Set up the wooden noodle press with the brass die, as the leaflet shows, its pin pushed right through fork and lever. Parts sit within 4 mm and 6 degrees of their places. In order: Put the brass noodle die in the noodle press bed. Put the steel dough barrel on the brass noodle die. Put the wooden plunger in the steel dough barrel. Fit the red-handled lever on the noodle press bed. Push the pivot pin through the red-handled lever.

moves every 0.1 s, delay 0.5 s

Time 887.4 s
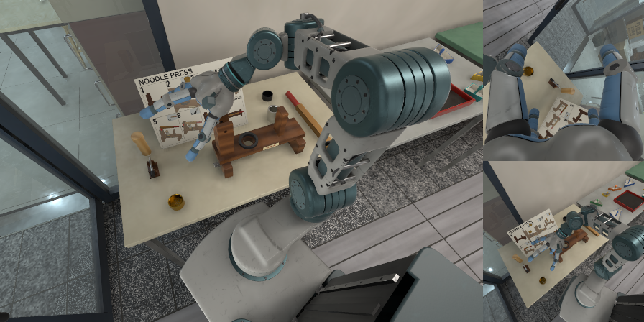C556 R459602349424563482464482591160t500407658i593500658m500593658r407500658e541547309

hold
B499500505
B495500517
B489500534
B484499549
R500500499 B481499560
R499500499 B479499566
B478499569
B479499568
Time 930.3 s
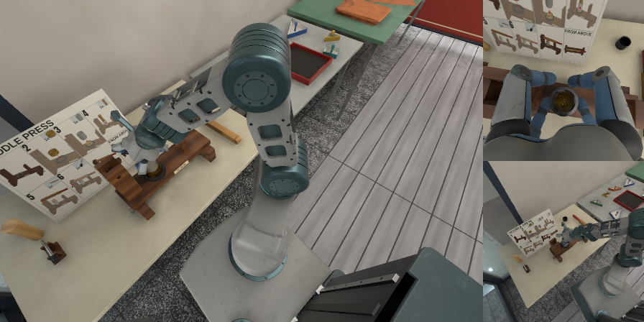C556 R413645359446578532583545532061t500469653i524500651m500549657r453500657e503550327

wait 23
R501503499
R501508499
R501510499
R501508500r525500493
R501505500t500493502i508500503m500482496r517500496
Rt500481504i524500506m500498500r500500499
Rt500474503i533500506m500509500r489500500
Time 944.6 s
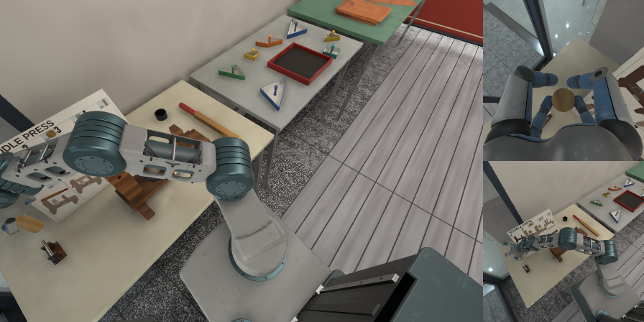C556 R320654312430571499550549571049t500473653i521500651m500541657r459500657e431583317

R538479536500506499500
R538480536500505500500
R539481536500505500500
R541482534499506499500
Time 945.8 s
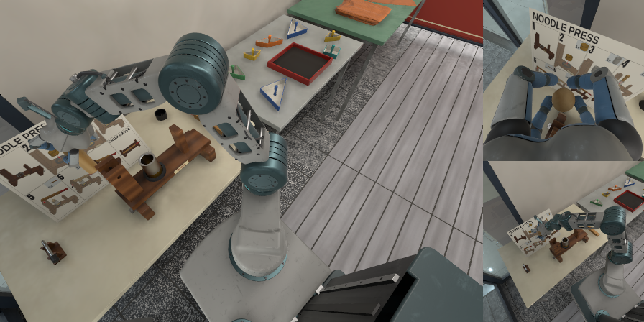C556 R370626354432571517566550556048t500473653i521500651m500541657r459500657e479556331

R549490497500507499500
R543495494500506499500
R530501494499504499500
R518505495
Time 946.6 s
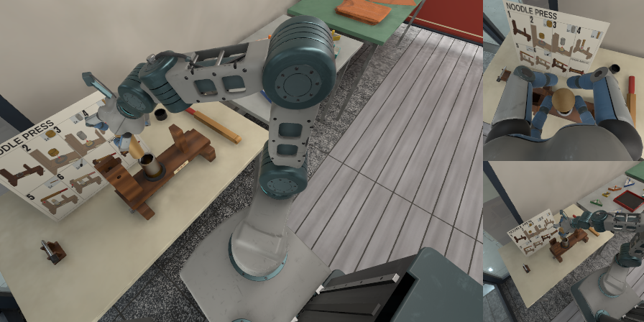C556 R410616359436571529575549544048t500473653i521500651m500541657r459500657e517548325

hold
hold
hold
hold
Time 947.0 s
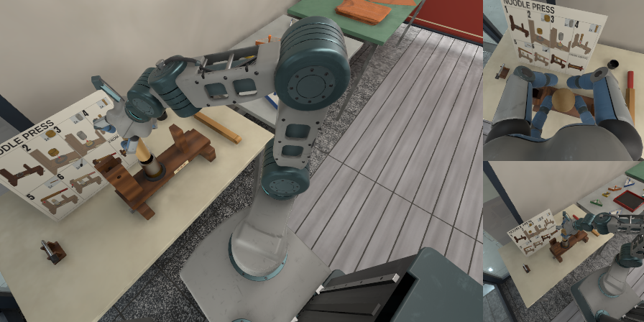C556 R414617358437572529576549543048t500473653i521500651m500541657r459500657e521547324

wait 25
R501504501499500500500
R501510502
R501512502499500500500
R501513500
R500516499
R500521500
R500527500
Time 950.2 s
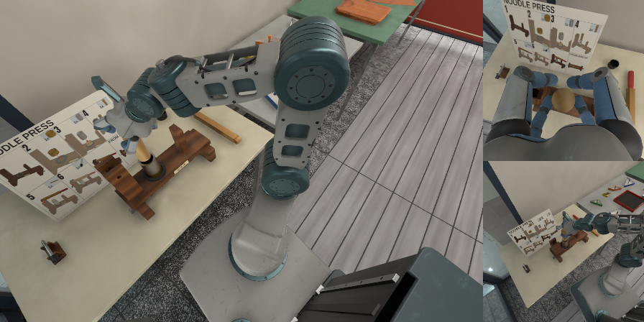C556 R414618358437572529576549543048t500473653i521500651m500541657r459500657e521547325

R501529500
R501528500
R501525500
R500519500
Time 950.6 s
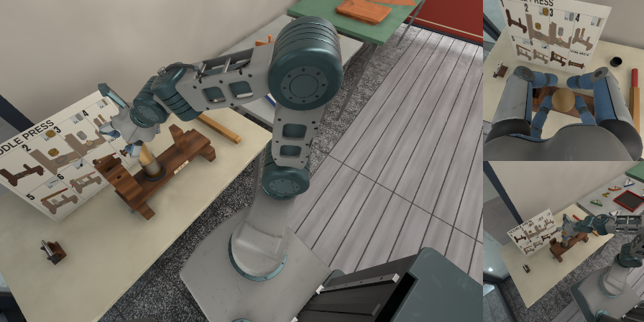C556 R414624359437572528576550542048t500473653i521500651m500541657r459500657e519548325

R500513500t500499500
R500506500t500494502i507500503m500487496r513500496
R500502500t500483503i521500505m500501499r499500499
Rt500477503i529500506m500510500r490500500
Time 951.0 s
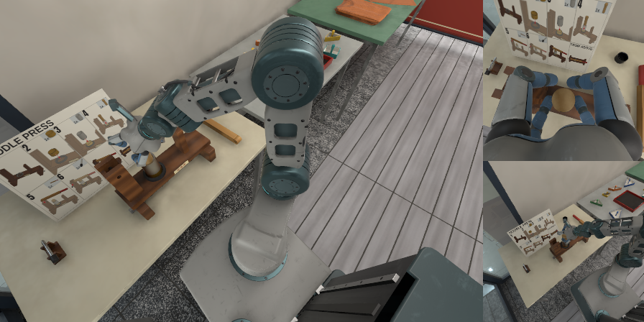C556 R414636359437572528576550542048t500473653i521500651m500541657r459500657e513548326

Rt500481502i525500504m500512500r488500500
Rm500512500r488500501
Rm500506501r494500501
R501499499m500501500r499500500
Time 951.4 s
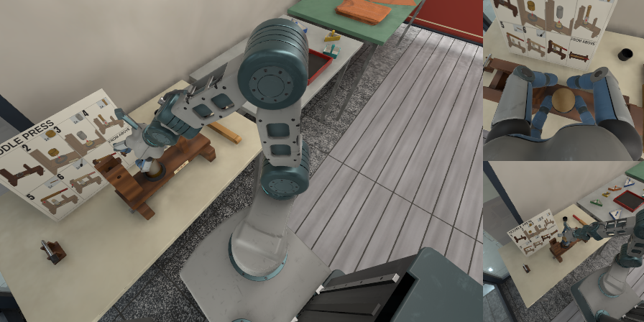C556 R414642359437572528576550542050t500471654i522500651m500541657r459500657e509549327

R505492499r501500500
R510484501500499499500t500505500i495500500m500494500r506500500
R517477507501496498500m500489500r511500500
R522473515502492496500m500494500r506500500
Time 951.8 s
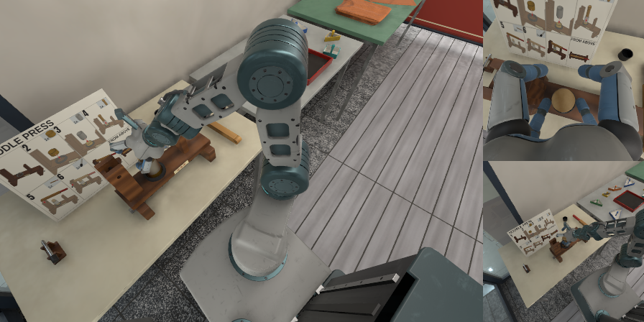C556 R414642359437572528576550542084t500449657i550500657m500551657r448500657e509549327

R525477524503488493500t500504500i495500500m500495500r505500500
R524482531504485492500t500504500i495500500m500497500r503500500
R523489538504484491500t500504500m500497500r503500500
R522494543504483491500t500503500i495500499m500494499r506500499
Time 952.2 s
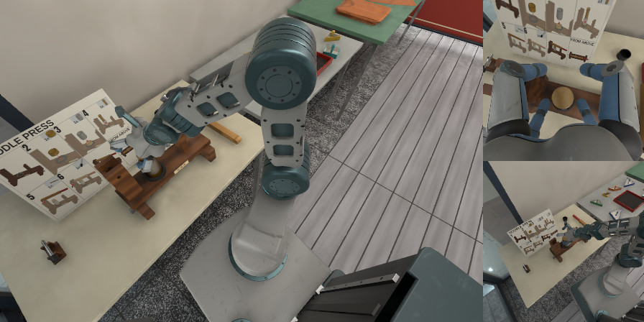C556 R416639359437573528576549543085t500449657i552500657m500552657r448500657e513548326

R521500547504483491500i498500500m500499500r501500500
R520505550504484492500t500505499i492500498m500492498r508500498
R518510551504485492500t500501500i500500501m500501500r499500500e486512536
R517514551504485492500
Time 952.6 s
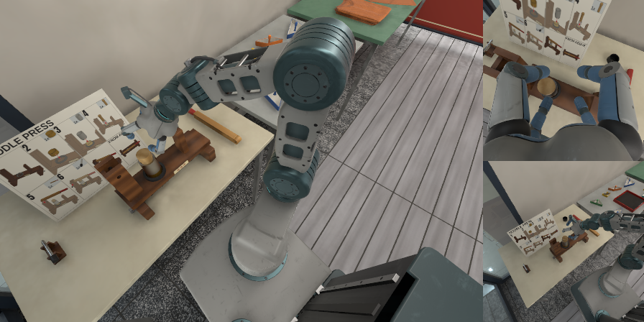C556 R426629367439576522572541557071t500455657i545500657m500545657r455500657e523548325

R517518550504485492500t500498501m500504501r496500501
R515522549504485492500
R515526547504485492500i501500500
R515529545505485492500
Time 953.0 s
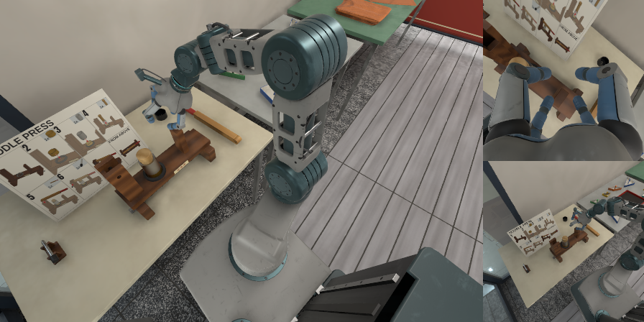C556 R435629386446583513560528575063t500458657i541500657m500541657r459500657e519549333

R515532542505485492500
R514535538505485492500
R515537533505485492500
R515539528505485491500e490528524
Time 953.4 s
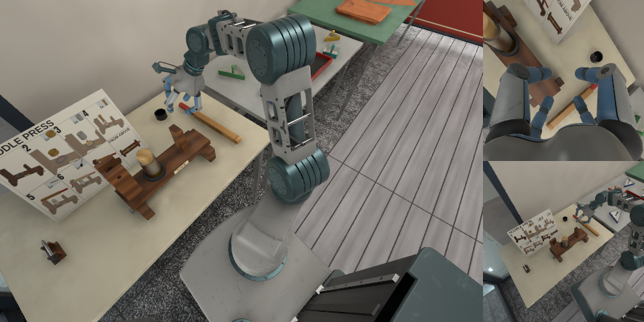C556 R443636407454589506544517588065t500458657i542500658m500542657r458500657e513556350

R514539522505485491500e492528518
R513540516505485491500
R513541511505486492500
R511541507505489494500
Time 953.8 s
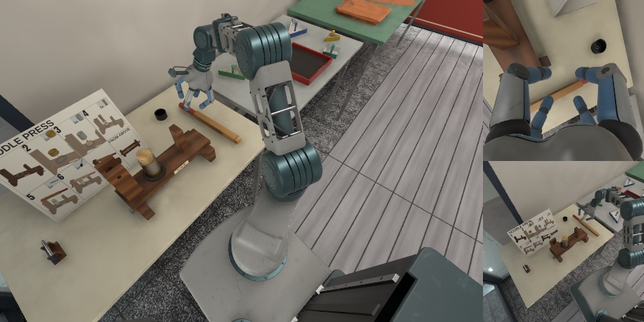C556 R449650425464593502524507597065t500458658i542500658m500542657r458500657e507567366

R507533503503493496500
R504523501
R501511500
hold
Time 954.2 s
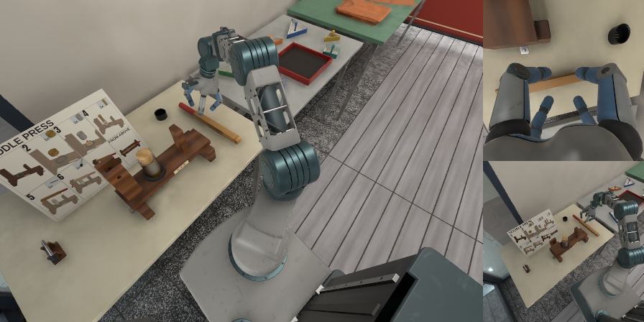C556 R456666435475597500501500600065t500458658i542500658m500542657r458500657e504579376

R500500499
hold
hold
hold
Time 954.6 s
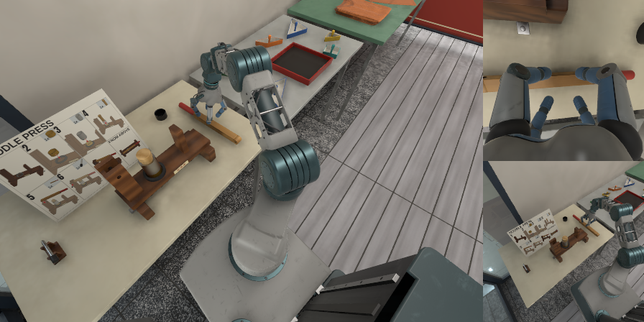C556 R460681437481598501489497599065t500458658i542500658m500542657r458500657e502585379

R500505501
R501512501
R501519501
R501521501t500506500i494500500m500494500r506500500
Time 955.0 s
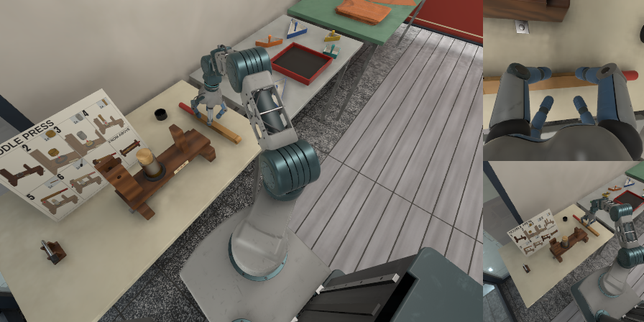C556 R460682436481598502490496599065t500458658i542500658m500542657r458500657e502586379

R500518500t500512500i488500500m500488500r512500500
R499514500t500512500i488500500r512500500
Rt500503499i495500499m500496499r504500499
R500502500t500511495i482500493m500483493r517500493
R500501500t500520490i469500484m500470485r531500484
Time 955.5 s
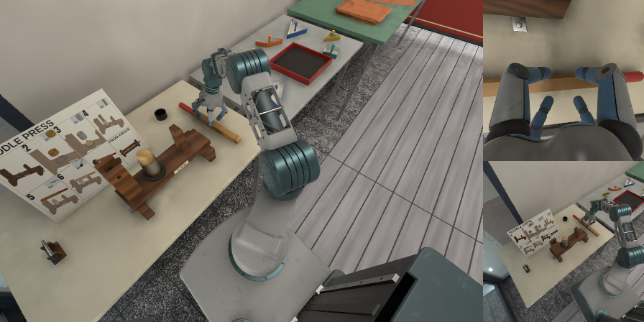C556 R460686437481598502490496599065t500458658i542500658m500542657r458500657e501588380

Rt500526487i461500477m500462478r539500478
Rm500463479
hold
Rt500523489i464500479
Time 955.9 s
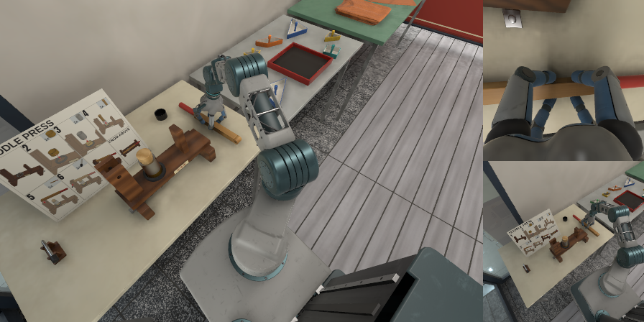C556 R460692437481598502490496599046t500468658i533500658m500533657r467500658e500591381

hold
R500498499
R500490498
R499480496e504489493
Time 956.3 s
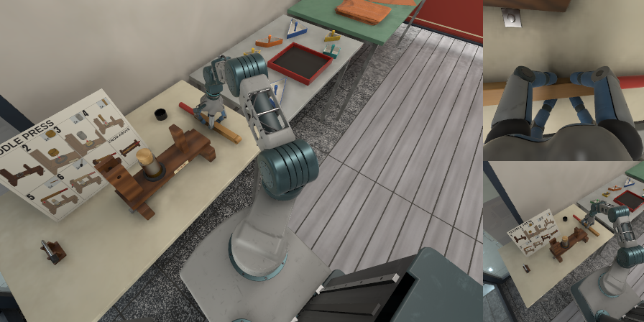C556 R460692437481598502490496599040t500471655i530500656m500530656r469500656e500591381

R499467489500503500500e506478486
R500457482500507500500e508468479
R499453476500512499500e508463471
R499454472500517499500
R498457470499519500500
R498459469499519500500
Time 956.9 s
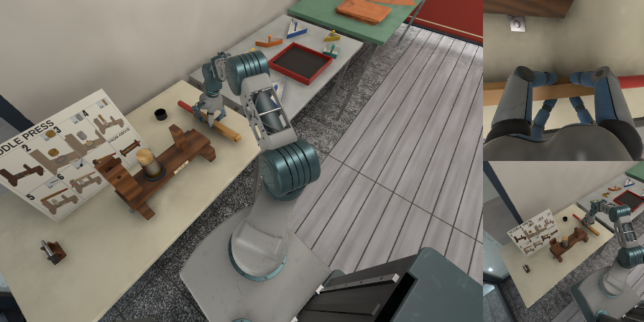C556 R460687435481598502490496599040t500471655i530500656m500530656r469500656e501589380

R498461469499519500500
R498462469499519500500
R497463469499519500500
R495465469499519500500
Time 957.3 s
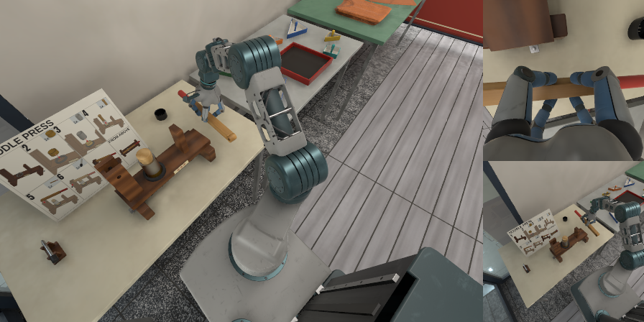C556 R460668425483598506510495599040t500471655i530500656m500530656r469500656e504574368

R493467470500519501500
R491469471500519501500
R490471472500519501500
R487474473500519501500
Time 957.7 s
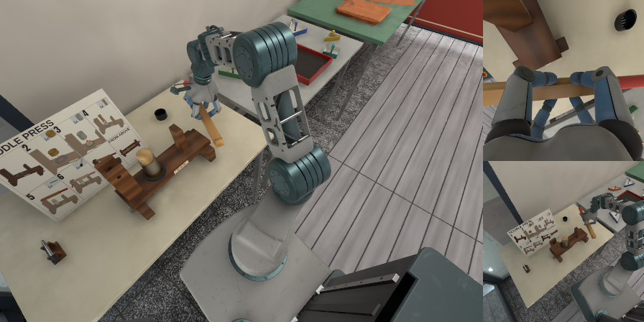C556 R459652412484598510537496593040t500471655i530500656m500530656r469500656e508561354

R486477474500519501500
R483478475500518502500
R481481475500518502500
R480483475501519502500
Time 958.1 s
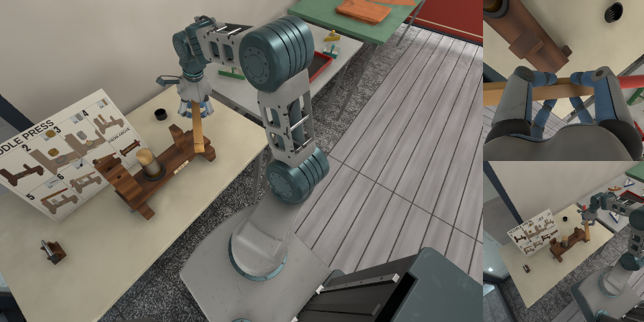C556 R455638400486598515561497579040t500471655i530500656m500530656r469500656e511553342

R478486475501518502500
R477488476501518503500
R476491478501518503500
R476494479501518503500
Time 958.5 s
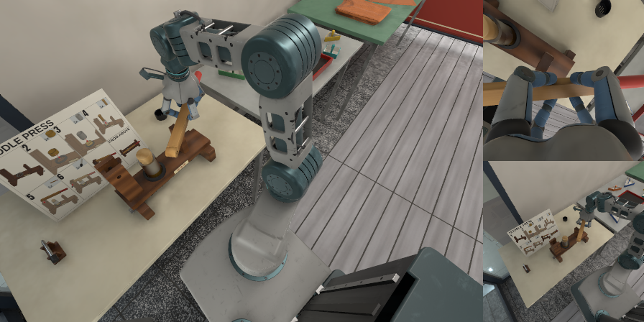C556 R449629389488597519581499559040t500471655i530500656m500530656r469500656e512550334

R477498479501517503500
R479501481502515503500
R484505486501510502500
R489507491500505501500e488505499
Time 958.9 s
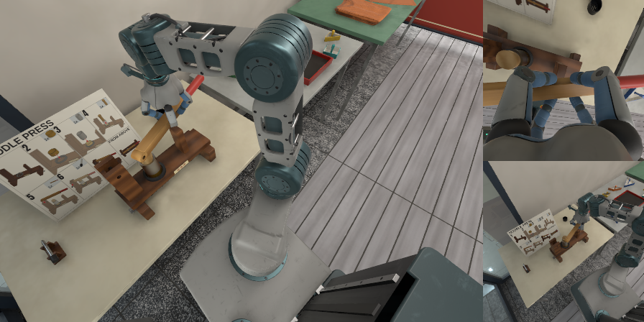C556 R440623379490597523594502535040t500471655i530500656m500530656r469500656e509549331

R495505496500502500500
hold
hold
Rt500522490m499463479r537500478
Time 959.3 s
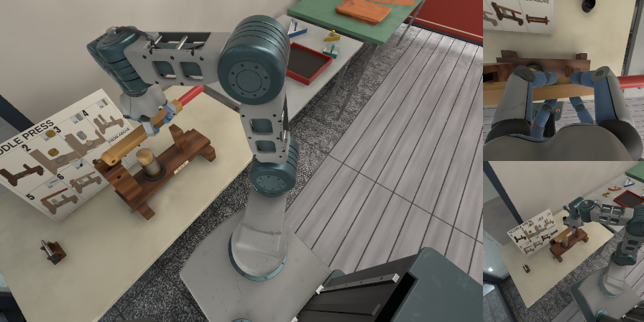C556 R431623371491596527599506512040t500471655i530500656m500530656r469500656e502549330

R500499500
hold
hold
R500503501500501500500
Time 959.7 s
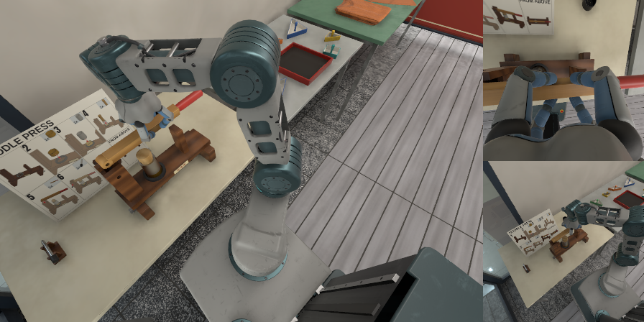C556 R429625370492596527599506508040t500471655i530500656m500530656r469500656e499551329

R499506501
R499507501
R500506499
R503504498m499463478
R503503497
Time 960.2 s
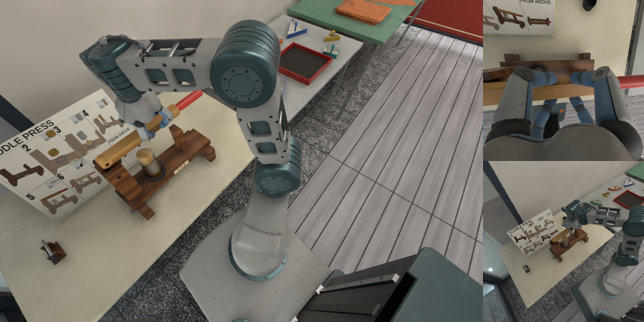C556 R428625370492596527599506509040t500471655i530500656m500530656r470500656e499551329

R501504499497500497500
R499507501494500493500
R496512503492500491500
R496514503493500491500
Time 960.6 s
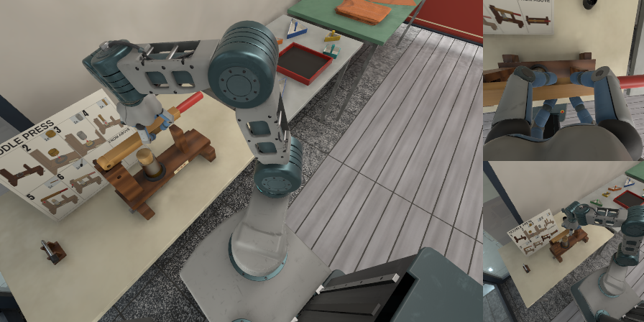C556 R428628370492596527600506508040t500471655i530500656m500530656r470500656e498551330

R497515501496500494500
R499514500
R500511499
R500508500t500517493i471500485m499471485r529500485
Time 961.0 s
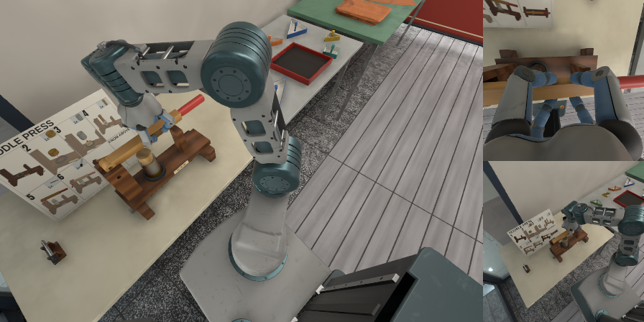C556 R429631369498598522600500507040t500470655i530500656m500530656r470500656e496552331

R500505500t500506498i490500496m500490496r510500496
Rt500499500i501500500m500501500r499500500
R501500500t500497500i503500500m500503500r497500500
Rt500495500i505500500m500505500r495500500
